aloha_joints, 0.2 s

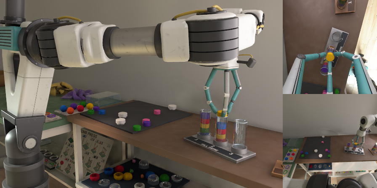R joints 105 72 -92 95 -86 93 40, 526 -389 126, 4 3 -100, -95 31 -3, 30, tips 0 -20 199, 19 11 200, -19 11 200. Torso joints 269. Base. Camera -293 -916 388, 64 73 -21, 75 -66 0
[1.828, 1.262, -1.598, 1.653, -1.508, 1.632, 0.706, 0.17, 0.000, -0.020, 0.199, 0.019, 0.011, 0.200, -0.019, 0.011, 0.200, 0.269, 0.000, 0.000, 0.000]

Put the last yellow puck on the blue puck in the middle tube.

[1.835, 1.260, -1.598, 1.650, -1.505, 1.638, 0.706, 0.20, 0.000, -0.024, 0.199, 0.022, 0.013, 0.200, -0.022, 0.012, 0.200, 0.269, 0.000, 0.000, 0.000]
